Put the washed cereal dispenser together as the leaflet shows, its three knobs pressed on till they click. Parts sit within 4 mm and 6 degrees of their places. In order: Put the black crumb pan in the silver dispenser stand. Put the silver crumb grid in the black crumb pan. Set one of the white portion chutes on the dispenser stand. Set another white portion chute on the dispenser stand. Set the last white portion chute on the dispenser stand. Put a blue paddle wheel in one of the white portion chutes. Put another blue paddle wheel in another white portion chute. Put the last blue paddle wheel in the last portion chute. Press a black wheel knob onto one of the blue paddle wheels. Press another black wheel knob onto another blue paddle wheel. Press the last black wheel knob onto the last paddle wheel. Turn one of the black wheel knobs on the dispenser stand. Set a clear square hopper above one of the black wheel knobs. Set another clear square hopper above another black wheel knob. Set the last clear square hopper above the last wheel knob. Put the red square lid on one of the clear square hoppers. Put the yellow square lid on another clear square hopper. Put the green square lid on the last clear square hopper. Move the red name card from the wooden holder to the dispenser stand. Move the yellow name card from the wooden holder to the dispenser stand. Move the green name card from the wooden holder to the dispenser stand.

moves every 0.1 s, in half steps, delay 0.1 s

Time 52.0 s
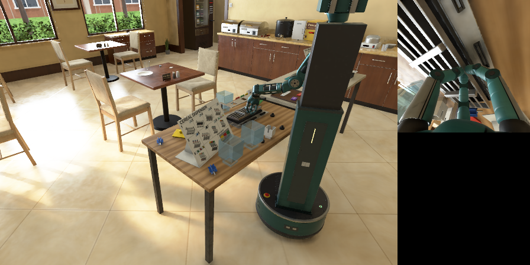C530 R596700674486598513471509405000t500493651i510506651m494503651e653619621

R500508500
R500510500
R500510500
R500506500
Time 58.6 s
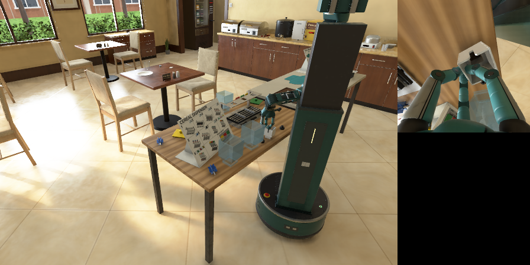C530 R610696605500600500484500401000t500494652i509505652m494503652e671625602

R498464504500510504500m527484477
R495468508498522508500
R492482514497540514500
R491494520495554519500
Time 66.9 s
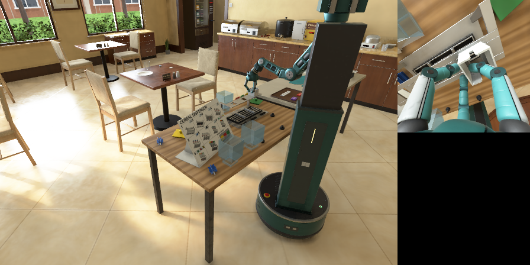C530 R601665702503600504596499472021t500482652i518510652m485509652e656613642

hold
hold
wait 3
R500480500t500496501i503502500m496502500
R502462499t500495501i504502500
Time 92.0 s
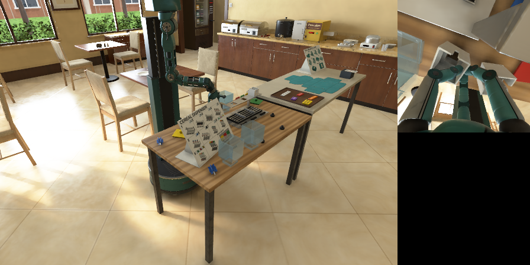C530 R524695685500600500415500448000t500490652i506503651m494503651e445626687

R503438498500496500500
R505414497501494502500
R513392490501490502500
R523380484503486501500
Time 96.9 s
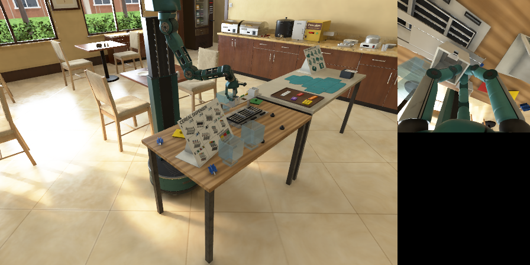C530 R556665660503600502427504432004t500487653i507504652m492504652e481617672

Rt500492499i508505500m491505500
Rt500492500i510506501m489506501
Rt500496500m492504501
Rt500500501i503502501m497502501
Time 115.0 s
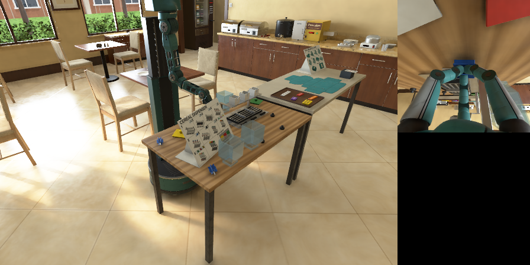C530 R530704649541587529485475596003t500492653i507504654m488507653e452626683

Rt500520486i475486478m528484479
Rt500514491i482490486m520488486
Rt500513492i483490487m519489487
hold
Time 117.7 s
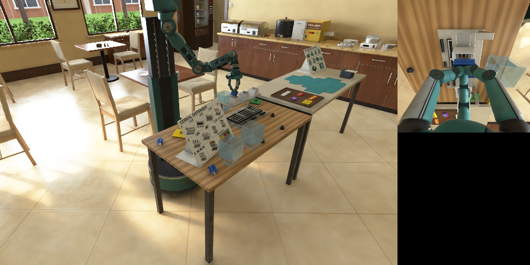C530 R561649665500600500478500597000t500493651i506503652m491505652e494611685

hold
hold
hold
R499500498502500499500
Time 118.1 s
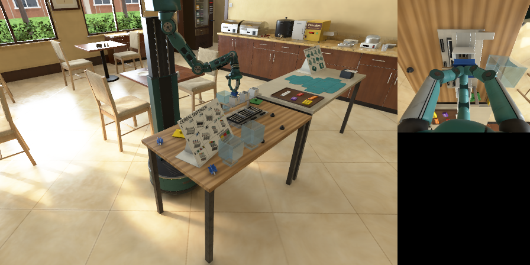C530 R561650665500600500478500597000t500493651i506503652m491505652e494611685

R501502497504500495500
R501504497504500495500
R502508499502500496500
R500510500503498498500
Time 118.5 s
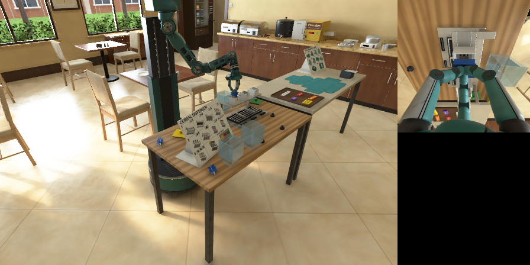C530 R561650664503600503478498597000t500493651i506503652m491505652e493612684

R499512498
R499510498500500500500
R500510500
R501512502
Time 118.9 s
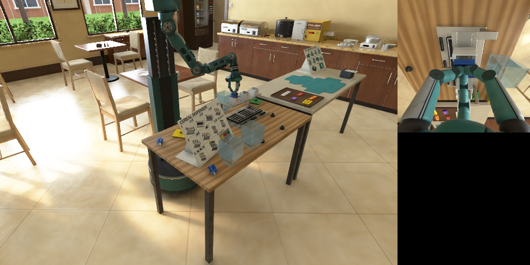C530 R561653664503600504477497597000t500493651i506503652m491505652e492613684

R498512501
R498510501
R500510500
R500510500
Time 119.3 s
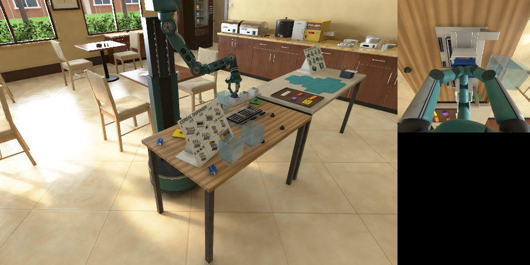C530 R561655664503600504477497597000t500493651i506503652m491505652e491613684

R500510500
R500510500
R500510500
R500512500
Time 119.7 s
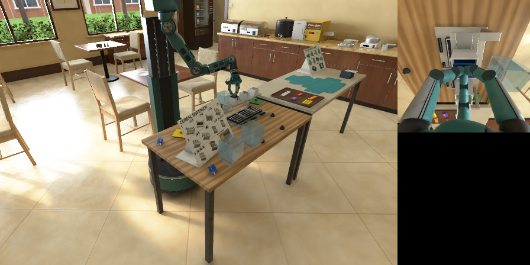C530 R561658664503600504477497597000t500493651i506503652m491505652e491613684

R500512500
R500510500
R500510500
R499510498
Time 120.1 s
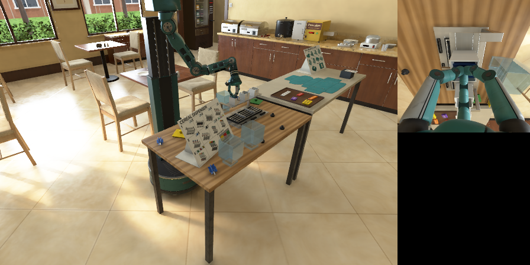C530 R561660664503600504477497597000t500493651i506503652m491505652e490613684

R499510498
R500510500
R500510500
hold
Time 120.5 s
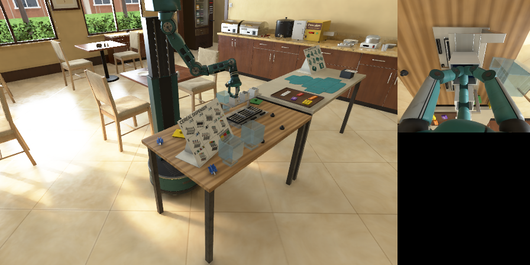C530 R561663664504600504477497597000t500493651i506503652m491505652e490614684

Rt500515491i481489485m522488485
Rt500517490i479488483m524486483
Rt500518488i476486480m526485480
Rt500517489i478487482m525486482
R500500500500500500500t500509494i486492490m516491489
R500498500t500498499i499500498m504498497
Rt500493501i506504501m498501500
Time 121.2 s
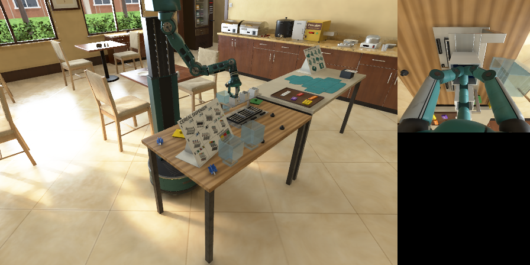C530 R561663664504600504477497597000t500493651i506503651m491505652e490614684

Ri507504501m498501500
Rt500495502i507504502m498501501
Rt500496502
Ri504502501
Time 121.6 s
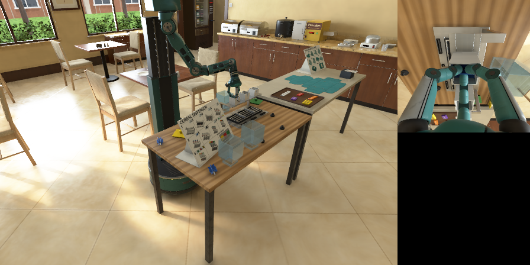C530 R561662664504600504477497597009t500487652i511506652m489507652e490614684

hold
R500496500t500494501i507504501m497502500
R500480500t500493501m496502500
R497462499499502498500i507504502m498501500
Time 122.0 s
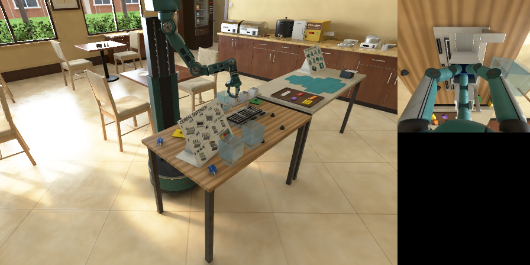C530 R561662664504600504477497597012t500486653i513507652m487507653e490614684

R495452499502506496500t500498500i501501501
R484458493507514491500t500502499i498499500
R465480484512528486500t500503499i496498499
R444502473516542481500
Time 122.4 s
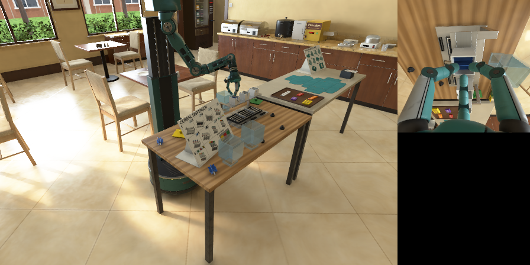C530 R560653664508600505482496598021t500481653i517510653m485508653e489614683

R429518463519552477500
R420532457517558478500
R412542450515562482500
R409546445511562487500
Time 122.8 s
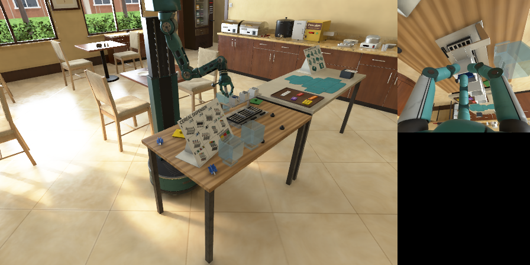C530 R546656656528595511518483597018t500483652i515509652m485508653e473622681

R406548437505564490500
R406548433501564495500
R408546432495564499500
R409542431492566502500
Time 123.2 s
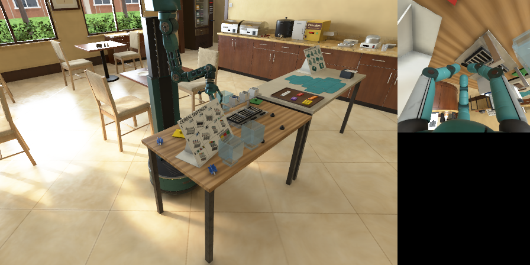C530 R525666643539592500560475576017t500483652i515509652m485508653e455626683

R413538433489566504500
R420534436486564504500
R426528439486564504500
R430524442486564504500
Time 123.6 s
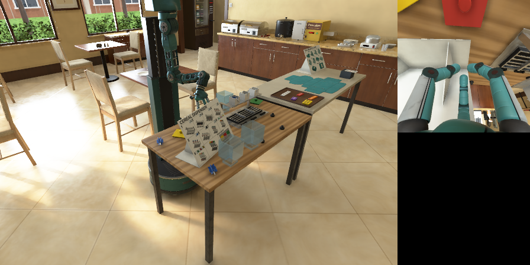C530 R506675627532591474589480540017t500483652i515509652m485508653e448626685

R434520444487564501500
R437518449486564497500
R441516452487564494500
R444512454489564493500
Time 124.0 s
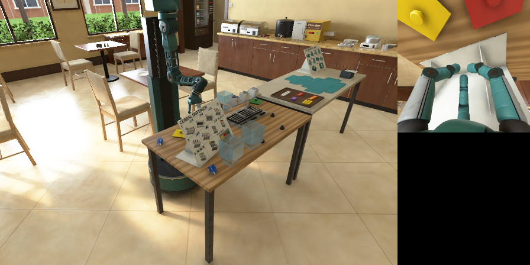C530 R490680615514588454598482495017t500483652i515509652m485508653e449626684

R446510458489564490500
R450508463490564487500
R451508464489564486500
R453506465490564483500
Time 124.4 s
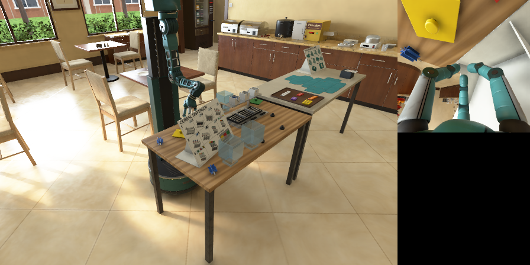C530 R477682605495583445583472451017t500483652i515509652m485508653e452626679

R454506470490562480500
R456504473490562480500
R457504475490562480500
R459504475490560480500
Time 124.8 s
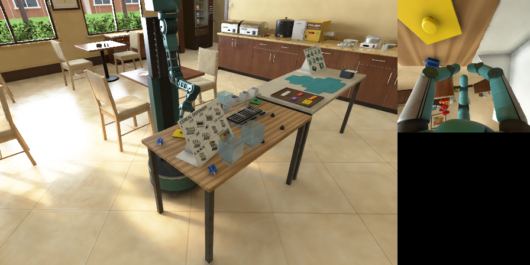C530 R466683598480580444546458422017t500483652i515509652m485508653e453625674

R462504479490560480500
R461504482492562479500
R461504482492562479500
R462506483490562480500
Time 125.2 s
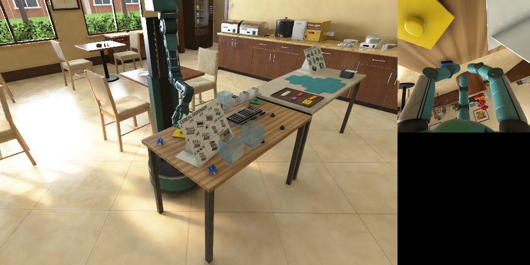C530 R457684594467581451499448415017t500483652i515509652m485508653e453624668

R463506485491562482500
R461506486491562482500
R462508488491562485500
R462510488492564486500
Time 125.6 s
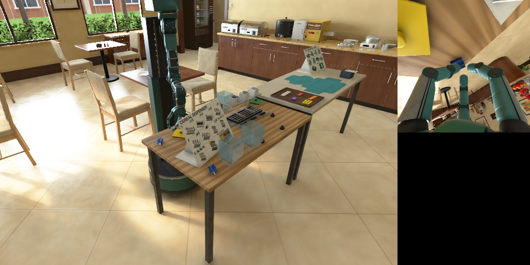C530 R448686591458583464453446430017t500483652i515509652m485508653e450623663

R463514489493564488500
R462518490494560490500
R460526491496554493500
R464530491495542496500
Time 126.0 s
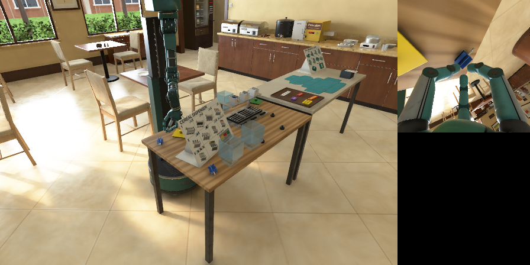C530 R439689589453586481422449464017t500483652i515509652m485508653e448621658

R474532495496520498500
R482526497
R492514498500500500500
R497504499
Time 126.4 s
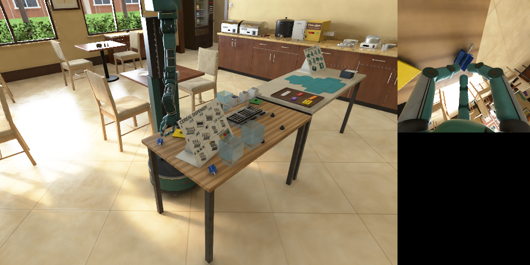C530 R433696588451587489415450481017t500483652i515509652m485508653e446620655

hold
R500500500
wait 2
R496508500
R490514499
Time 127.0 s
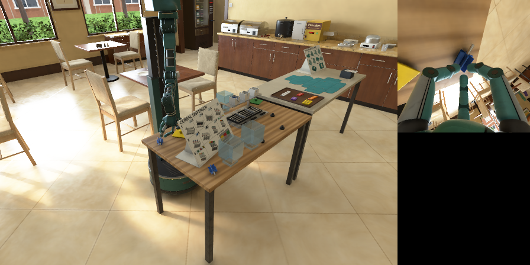C530 R433697588451587489415450481017t500483652i515509652m485508653e446620654

R487520498
R486522497
R487522498
R490518499
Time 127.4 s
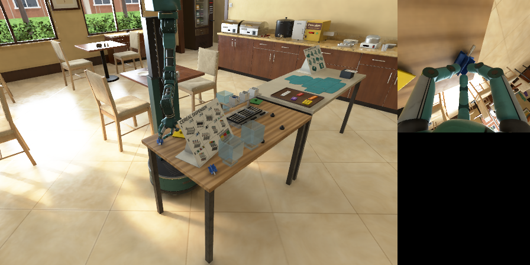C530 R430701587451587489415450481017t500483652i515509652m485508653e445619652

hold
R499502498
Rt500499501
hold
Rt500501501i498499500m503498500
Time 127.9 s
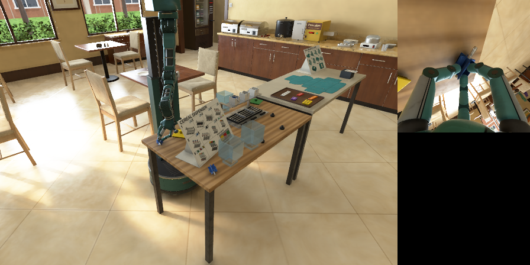C530 R429703587451587489415450481016t500484652i515509652m485508653e444618650

Rt500504501i496498500m505497500
Rt500504500i496498500
Rt500505500i495497500m505497500
Rt500505500i499500500m505497500
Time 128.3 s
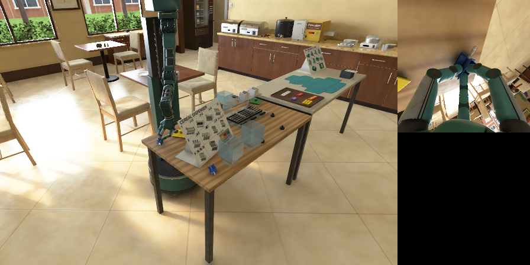C530 R429703587451587489415450481009t500488653i512507653m489506653e444618650

Rt500501500m506497499
Rt500502499i497499499m503498498
Rt500510495i487492493m512493492
Rt500518490i478487486m521488485
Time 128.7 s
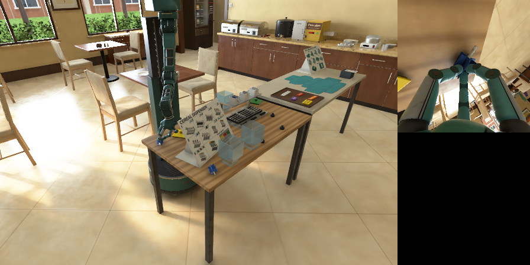C530 R429703587451587489415450481006t500489653i511506653m491505653e444618651

Rt500523485i475485481m526485479
Ri478487483m524486481
Rt500522486i479487484m523486482
Ri480487484
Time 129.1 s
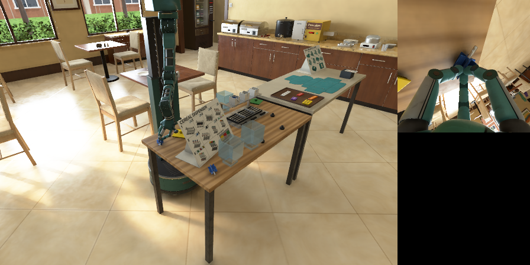C530 R429703587451587489415450481000t500490652i506504651m494504651e444618650

Ri480487484m522486483
hold
Ri480487484m522486483
R500496500i480487484m522486483
R500484500t500523486i480487484m521485483
R501468502i481486485m521485483
R507452512500498500500i481486485m521485483
R516444530502496499500i481486485m521485483
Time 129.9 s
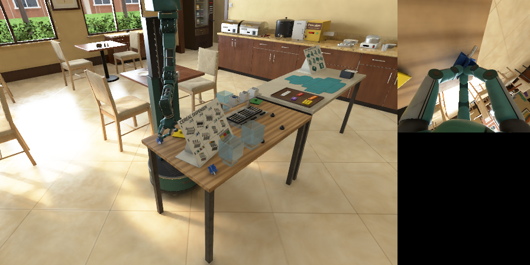C530 R429699587452587489415450481000t500490653i506504651m494503651e444619652

R536446560505496497500i481486485m521485483
R554450586506494494500i481486484m521485483
R565458601506492494500i481486484m520484483
R570464605508492493500i481485485m520484483
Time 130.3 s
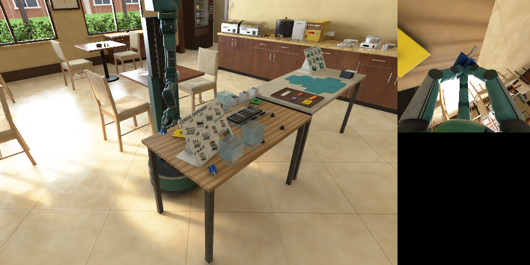C530 R437688599455588489415453477000t500490653i506504651m494503651e446624667

R576468603508492490500t500523485i482485485m520484483
R581472600508492490500i482485485m520484483
R586472596507490491500i482485485m520484483
R587472595508490490500i482485485m520483483
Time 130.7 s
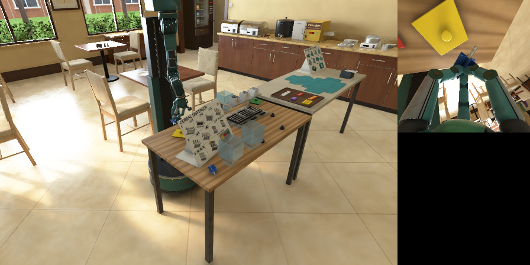C530 R454680621461592491414460469000t500490652i506504651m494503651e446626685

R592470591508492490500i482485485m519483483
R595470588508492490500i482485485m519483484
R597470584507490489500t500524485i483485486m519483484
R602468581507490489500i483485486m519483484
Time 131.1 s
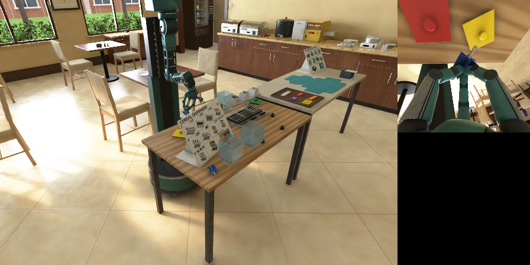C530 R474673641467594492414467461000t500490652i506504651m494503651e442626693

R605468577507490489500i483485486m519483484
R607466573507490489500i483485486m519483484
R610464567507490489500i483484486m518483484
R613462563507490489500i483484486m518483484
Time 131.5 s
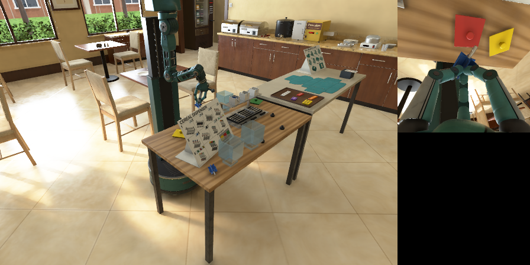C530 R496666658475597493415475453000t500490652i506504651m494504651e444626688

R615462559507490489500i484484486m518483484
R617462555507490489500t500524484i484484486m518483484
R620462552507490489500i484484486m518483484
R619460547505490490500i484484486m518482484
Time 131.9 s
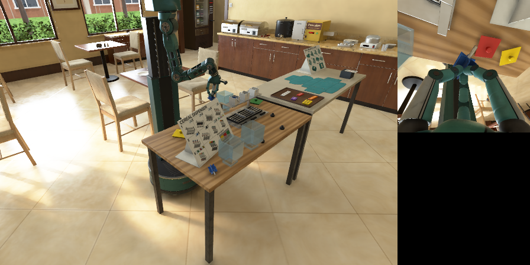C530 R521658670482598495418483446000t500490652i506504651m494504651e460625682

R621460542504490488500i484484486m518482484
R623460538504490488500i485484487m517482485
R623462533505490490500i485484487m517482485
R624466531504492488500i485484487m517482485
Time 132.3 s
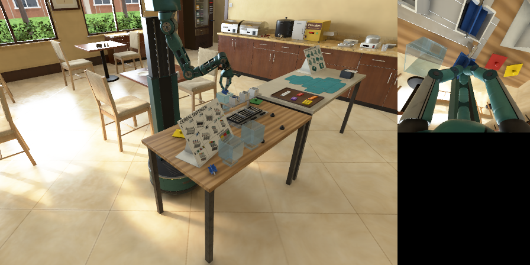C530 R548650680490599497421490439000t500490652i506504651m494504651e481618681

R625472525504492488500i485484487m517482485
R619482519503490489500t500525484i485484487m517482485
R594500513501492490500i485484487m517482485
R564516506502496492500i486484487m516482485
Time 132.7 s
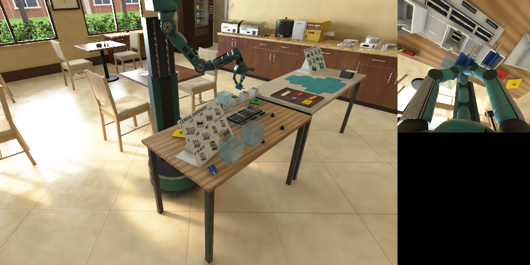C530 R575644685496600499425497434000t500490652i506504651m494504651e501605681

R532526502i486484487m516482485
R512528500i486484487m516482485
R502520499i486484488m516482486
R500508500i486484488m516482486
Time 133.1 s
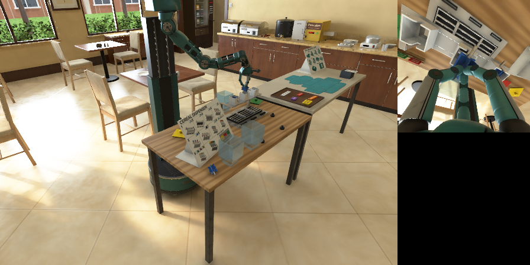C530 R584649686499600500426499432000t500490652i506504651m494504651e506601681

Rt500525483i486484488m516482486
Ri487484488m516482486
Ri487484488m516481486
Ri487484488m515481486
Ri487484488m515481486
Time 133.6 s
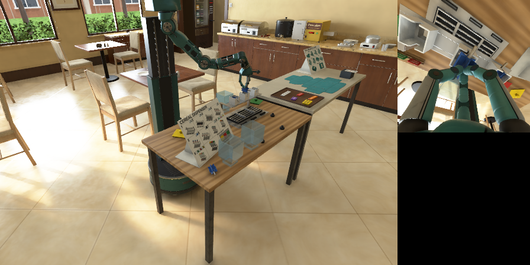C530 R584650686500600500426500432000t500490652i506504651m494504652e506601681

R497502499501498497500i487484489m515481486
R495506499502498496500i487484489m515481486
R497508499i488484489m515481486
R500510500i488484489m515481486
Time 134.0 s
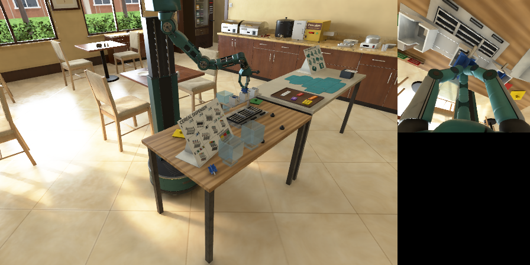C530 R583651686502600501427502432000t500490652i507504651m494504652e505602681

R498510501i488484489m515481486
R498510501i488483489m514481486
R500510500t500526483i488483489m514481486
R500512500i488483489m514481487
